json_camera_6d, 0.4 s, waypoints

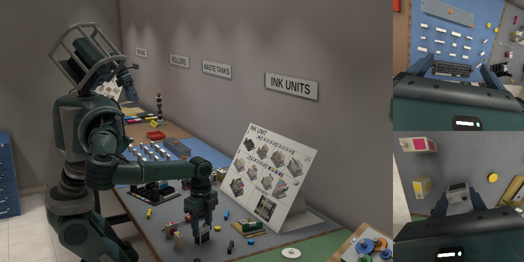R 18 312 1341, 4 96 27, 67 -23 71, 49. L -309 -164 2085, 40 89 23, 37 8 -93, 110. Base. Camera 703, -4 -96 -27
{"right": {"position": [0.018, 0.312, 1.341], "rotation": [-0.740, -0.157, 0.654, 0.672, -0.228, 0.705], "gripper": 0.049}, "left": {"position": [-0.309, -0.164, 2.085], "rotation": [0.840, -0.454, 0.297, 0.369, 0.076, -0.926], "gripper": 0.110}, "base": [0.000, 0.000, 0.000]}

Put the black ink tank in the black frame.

{"right": {"position": [0.010, 0.244, 1.352], "rotation": [-0.743, -0.157, 0.651, 0.668, -0.227, 0.708], "gripper": 0.037}, "left": {"position": [-0.309, -0.164, 2.085], "rotation": [0.840, -0.456, 0.295, 0.368, 0.078, -0.927], "gripper": 0.110}, "base": [0.000, 0.000, 0.000]}
